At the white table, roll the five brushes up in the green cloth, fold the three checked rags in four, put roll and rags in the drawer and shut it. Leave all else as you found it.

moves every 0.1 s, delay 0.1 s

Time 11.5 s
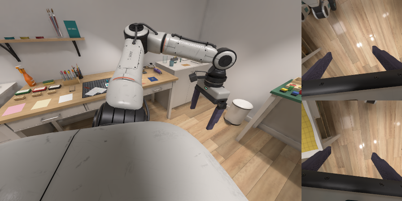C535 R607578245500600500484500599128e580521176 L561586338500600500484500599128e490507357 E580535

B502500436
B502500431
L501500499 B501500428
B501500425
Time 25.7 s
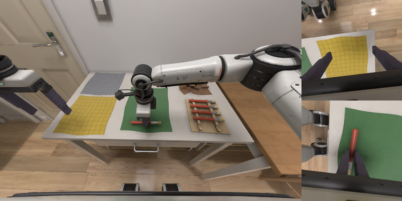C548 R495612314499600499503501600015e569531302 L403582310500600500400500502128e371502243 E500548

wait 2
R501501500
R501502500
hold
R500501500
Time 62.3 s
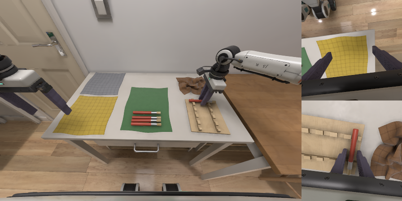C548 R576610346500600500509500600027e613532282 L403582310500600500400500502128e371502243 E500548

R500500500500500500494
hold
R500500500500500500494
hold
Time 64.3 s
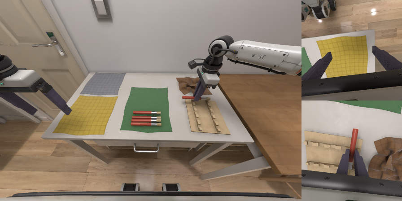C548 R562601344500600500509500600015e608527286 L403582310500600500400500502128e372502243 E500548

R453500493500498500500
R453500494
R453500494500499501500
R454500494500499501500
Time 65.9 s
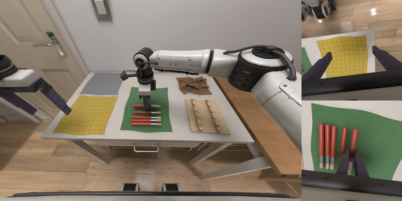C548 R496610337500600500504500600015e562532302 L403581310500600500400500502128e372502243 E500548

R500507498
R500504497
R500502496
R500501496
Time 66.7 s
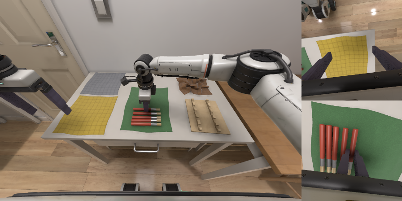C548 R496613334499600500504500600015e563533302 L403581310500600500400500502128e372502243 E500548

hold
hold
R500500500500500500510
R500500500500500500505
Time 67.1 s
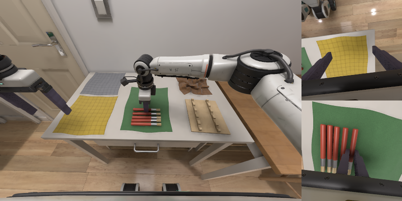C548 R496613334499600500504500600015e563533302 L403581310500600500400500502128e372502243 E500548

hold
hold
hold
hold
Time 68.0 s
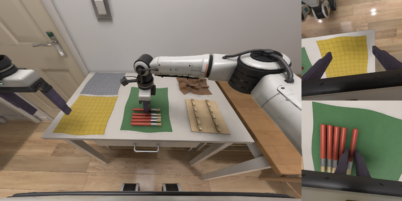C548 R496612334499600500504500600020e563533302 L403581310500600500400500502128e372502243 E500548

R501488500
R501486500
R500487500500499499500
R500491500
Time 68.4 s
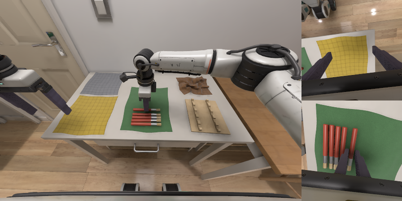C548 R496607334500600500504500600020e564531302 L403581310500600500400500502128e371502243 E500548

R500496500
hold
hold
R501499499500500500512
R503497498
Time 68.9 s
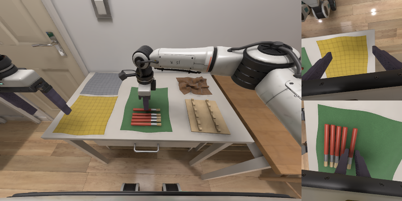C548 R496606334500600500503500600020e564529302 L403581310500600500400500502128e372502243 E500548

R507494494
R512491489
R518490483499501500500
R522492479
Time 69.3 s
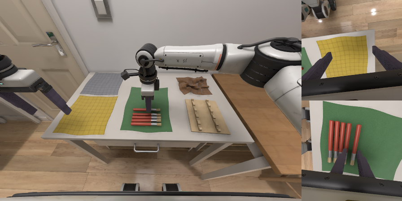C548 R500602330500600500503500600032e568527302 L403581310500600500400500502128e372502243 E500548

R526497475
R528501473500500500500
R528503472
R527504473
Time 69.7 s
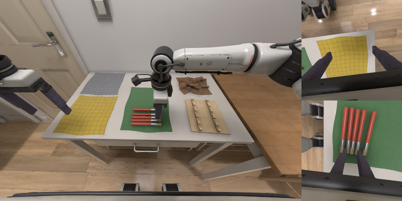C548 R512601319500600500504500600032e582525299 L403581310500600500400500502128e371502243 E500548

R523507477
R517509482
R510513489
R504515496e501504500
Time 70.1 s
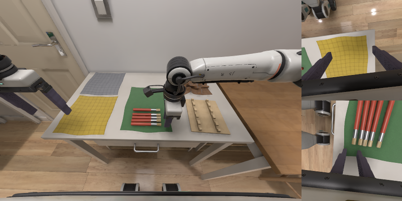C548 R520605310500600500504500600032e593526295 L403581310500600500400500502128e371503243 E500548

R501514499
R500512500
R500508500
R500503500
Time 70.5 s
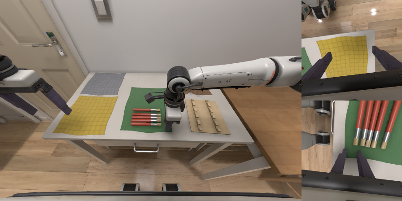C548 R521611309500600500504500600032e593529295 L403582310500600500400500502128e371503243 E500548

hold
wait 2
L499500499
L497501498500500499500
L495502497500499498500
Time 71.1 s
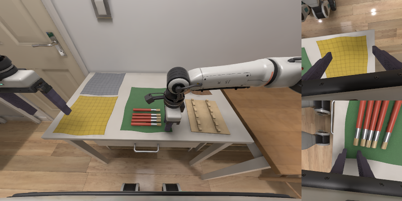C548 R521611309500600500504500600032e593529295 L403582310500600500400500502128e371503243 E500548

L494503496501499498500e496507492
L493504495501499497500e495509489
L493506494501500496500e493513488
R500500500 L494508493500500496500e492516488
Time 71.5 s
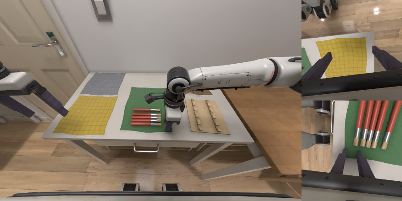C548 R521611309500600500504500600032e593529295 L400583308505600501400505500128e369506239 E500548

L496510493500500495500e492519488
L499511494501502494500e492523488
L503513495501503493500
L508516495501504492500
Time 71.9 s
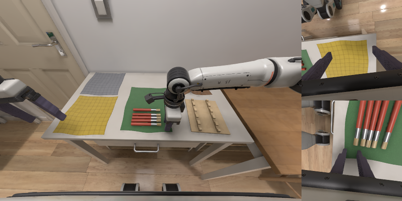C548 R521611309500600500504500600032e593529295 L399588305513599502401513503128e365515233 E500548

L513517497501506492500e494532495
L519517499501508492500e495536500
L525517501501510491500e498538505
L531516503502512491500e499536511
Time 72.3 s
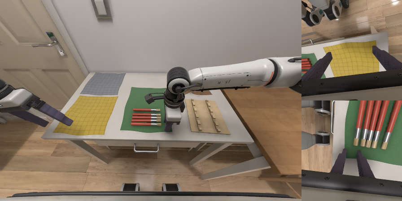C548 R521611309500600500504500600032e593529295 L408596304528596501405528515128e363533233 E500548

L537514505503514492500e502533516
L542510508504517492500e505532522
L545508507504519493500e508529528
L547505507504520495500e510523532
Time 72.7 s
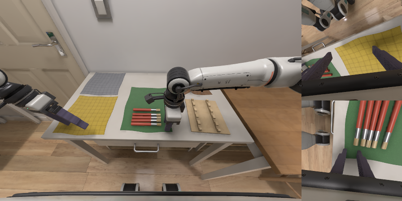C548 R521611309500600500504500600032e593529295 L426601307539592497416537540128e365547242 E500548

L547502507505521497500e512517535
L547500506506523498500e515512538
L545498505506523499500e516506538
L542496504506523501500e518501539
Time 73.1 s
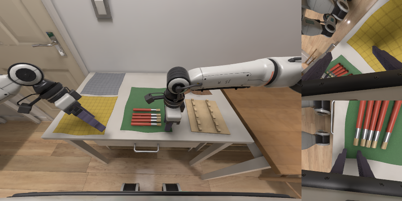C548 R521611309500600500504500600032e593529295 L444602309540591491433536565128e370553254 E500548

L537495502507523503500e519494538
L533494501508523505500e520490536
L528494501508521506500e520486533
L523495501507520507500e520484530
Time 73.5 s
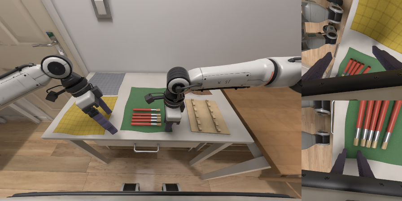C548 R521611309500600500504500600032e593529295 L460599309531594488459524588128e379551271 E500548

L518495501507519508500e520482527
L514495502507517508500e519481523
L510496502506515508500e519480520
L507496502505513508500e516481516
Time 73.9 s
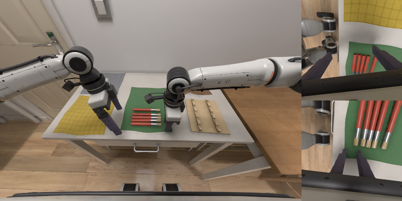C548 R521611309500600500504500600032e593529295 L467597310516598492483511598128e388543284 E500548

Re500500500 L505497503505511508500e514482513
L503497503505509507500e512484511
L501497502504507505500
L500498502502506504500e508489505
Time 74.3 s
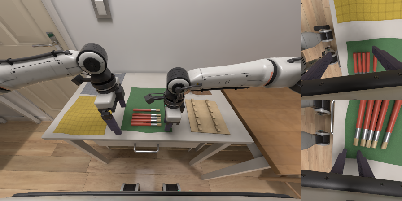C548 R521611309500600500504500600032e593529295 L469596311503600499500501600128e395535290 E500548

L500499501501504503500
hold
L500499500501500500500
hold
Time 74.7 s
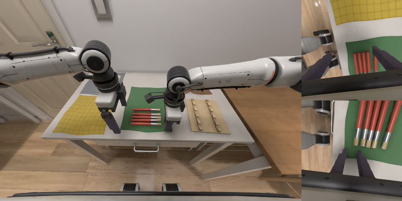C548 R521610309500600500504500600032e593529295 L469595312500600500503500600128e397531291 E500548

L500500500500500500500
hold
L500500500500500500460
L500501500500500500460
L501503500500500500460
L502507500
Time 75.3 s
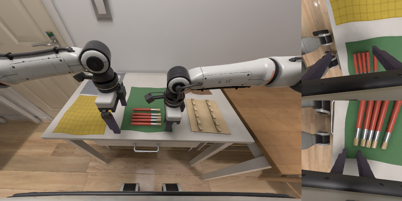C548 R521611309500600500504500600032e593529295 L469595312500600500503500600127e397531291 E500548

R500501500 L502511500500500500460
L502513500500500500460
R500501500 L503515500500500500460
R500501500 L503515500500500500465
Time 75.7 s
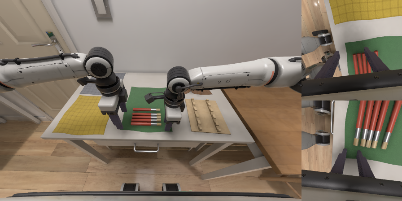C548 R521611309500600500504500600032e593529295 L470599312500600500503500600067e397534292 E500548

L503515500
R500502500 L502513500
L501512500
R500502500 L500511500
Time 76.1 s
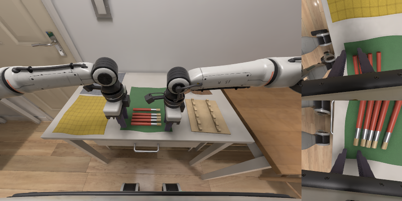C548 R521611309500600500504500600032e593529295 L471606312500600500503500600032e399538292 E500548

R500502500 L500509501
R500502500 L500508500
R500502500 L500508500
L500508500
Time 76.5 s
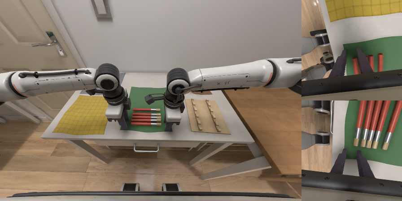C548 R521612309500600500504500600032e593529295 L471610312500600500503500600032e399539292 E500548

R500501500 L500506500
L500503500
hold
hold
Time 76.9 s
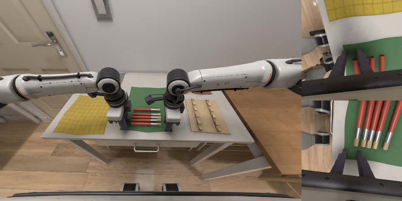C548 R521613309500600500504500600032e593530295 L471613312500600500503500600032e399540292 E500548

hold
R500501500 L500501500
R500502500 L500502500
R500502500 L500503500
R500502500 L500503500
R500503500 L500504500
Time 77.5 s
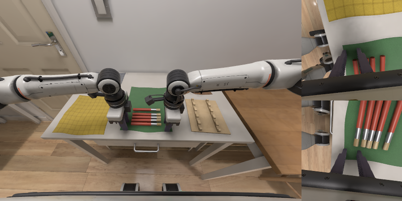C548 R521613309500600500504500600032e593530295 L471613312500600500503500600032e399541292 E500548

hold
hold
L500503500
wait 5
R500503500500500500492 L500502500500500500492
hold
L500503500
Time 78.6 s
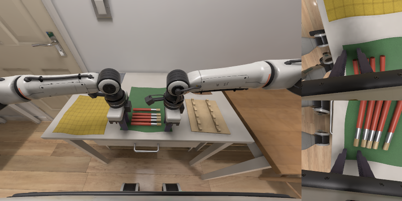C548 R521613309500600500504500600032e593530295 L471613312500600500503500600032e399541293 E500548

hold
R500502500500500500492 L500503500500500500492
R500503500
R500503500500500500493 L500503500500500500493
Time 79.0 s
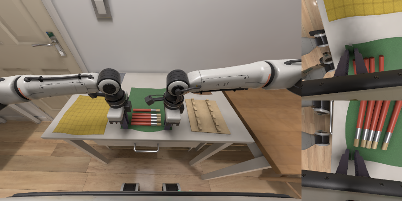C548 R521613309500600500504500600016e593530295 L471613312500600500503500600017e399541293 E500548

hold
R500503500500500500497 L500503500500500500496
hold
R501503500500500500497 L499503500499500500497
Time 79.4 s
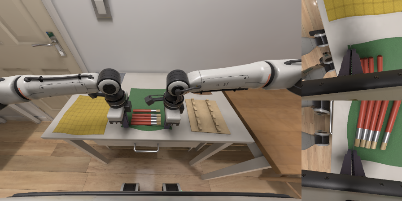C548 R521613309500600500504500600004e593530295 L471613312500600500503500600004e399541293 E500548

hold
hold
hold
hold
hold
L499504500
hold
L499503500
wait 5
L500504500
hold
L499503500
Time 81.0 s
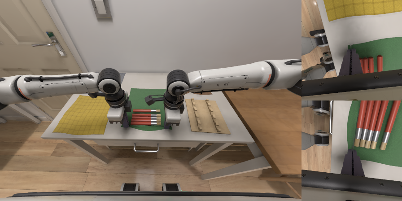C548 R521613310500600500504500600002e593530295 L471613312500600499503501600003e399541293 E500548

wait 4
R501502500
R500500500 L500501501500500501500
R500498501 L500499502
R500496503499499500500 L500496502
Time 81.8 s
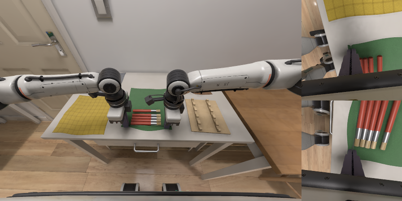C548 R521613309500600500504500600002e593530295 L471613312500600499503501600003e399541292 E500548

R500494503 L500493503501500500500
R500493504 L500493504
R500493505 L500493504
R500493506 L500493505
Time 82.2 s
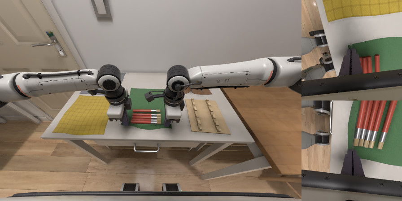C548 R521610311500600499503501600002e593529295 L471610313500600500503500600003e399539293 E500548

R500493506 L500493506
R500493507 L500493507
R500494507 L500493507
R501494507 L500494506
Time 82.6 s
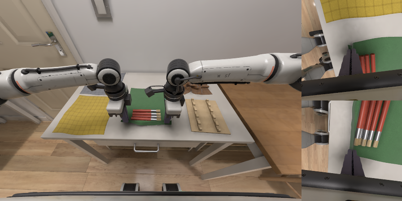C548 R521607314500600499503501600002e593528295 L471607316500600500503500600003e400538293 E500548

R501493507 L500494506
R500493507 L500493507
R500494506 L500493507
R500494506 L500493506
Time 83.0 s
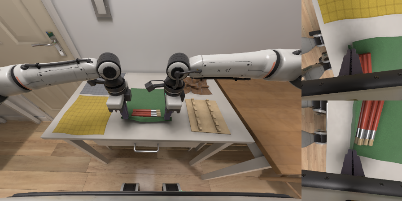C548 R521604317500600499503501600002e593527295 L471604319500600500503500600003e401537294 E500548

R500493507 L500493506
R500493507 L500493507
R500493507 L500494507
R501493507 L500494506
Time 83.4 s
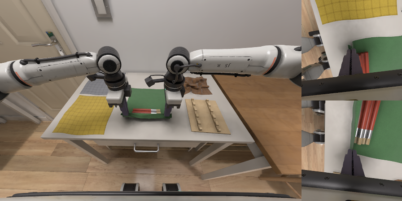C548 R521601320500600499503501600002e592525295 L472601322500600500503500600003e402536294 E500548

R501493507 L500493506
R500494507 L500493506
R500494506 L500494506
R500494505 L500494506
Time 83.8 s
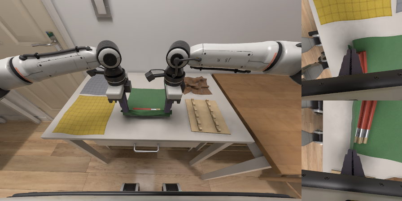C548 R521598323500600499503501600002e591524295 L472598325500600500503500600003e403534295 E500548

R500495504 L500495504
R500497503 L500497503
R500499502
hold
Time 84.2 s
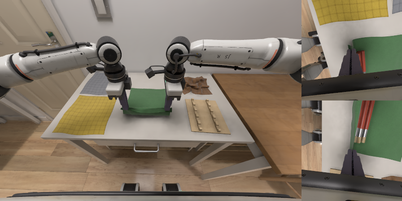C548 R521596324500600499503501600002e591524296 L472597326500600500503500600003e403534295 E500548

hold
hold
hold
hold
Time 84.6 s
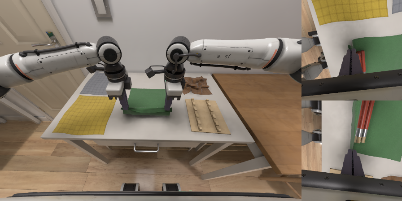C548 R521596324500600499503501600002e591523296 L472597326500600500503500600003e404533295 E500548

R500500501 L500500501
R500499503 L500499503
R500498505 L500498505e502495501
R500498507 L500497507
R500498509501500499500 L500497509
